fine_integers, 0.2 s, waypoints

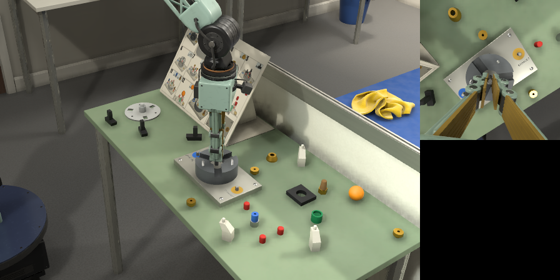R 939 208 844, 0 0 -100, 39 -92 0, 10. Base. Camera 1599 -835 1693, -46 70 -55, 83 55 1
93908,20843,84376,30788,6175,-41,1040,0,0,0

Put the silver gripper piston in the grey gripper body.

93908,20842,84045,30826,6007,21,2068,-1,15,2
